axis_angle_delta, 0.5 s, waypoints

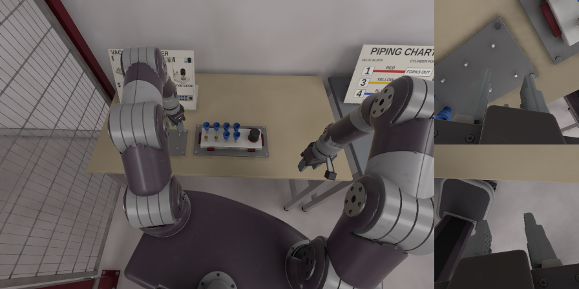R 421 -188 173, 0 0 -100, 53 -85 0, 44. L 436 386 125, -1 -1 -100, -44 -90 1, 40. Base. Camera 5 25 893, 46 18 -87, 36 -93 0

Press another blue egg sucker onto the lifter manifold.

right position: 0.0 0.0 0.0; rotation: -0.23 0.97 -0.03 0.1
left position: -5.1 19.3 -3.5; rotation: 0.99 0.09 0.08 0.6
base: 0.0 0.0 0.0
